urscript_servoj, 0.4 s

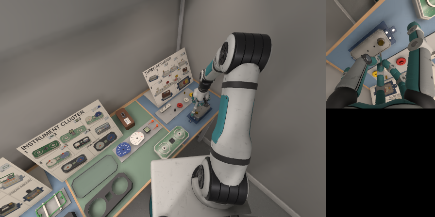R joints 13 41 105 1 34 -52, 568 -111 973, 0 1 -100, 78 62 0, 2, tips 0 -8 145, 92 -30 144, 6 8 146, -6 7 146, -90 -29 145. Torso joints 829. Camera 14 179 1763, 56 -5 -83, -9 -100 0
servoj([0.2192, 0.7085, 1.8373, 0.0116, 0.5953, -0.9024])
rq_move(252)
set_thumb([0.000, -0.008, 0.145])
set_index([0.092, -0.030, 0.144])
set_middle([0.006, 0.008, 0.146])
set_ring([-0.006, 0.007, 0.146])
set_little([-0.090, -0.029, 0.145])
set_torso([0.829])

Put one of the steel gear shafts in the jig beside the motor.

servoj([0.2664, 0.7378, 1.8404, 0.0019, 0.5650, -0.9409])
rq_move(255)
set_thumb([0.000, 0.001, 0.140])
set_index([0.091, -0.030, 0.144])
set_middle([0.001, 0.001, 0.141])
set_ring([0.000, 0.001, 0.141])
set_little([-0.089, -0.029, 0.146])
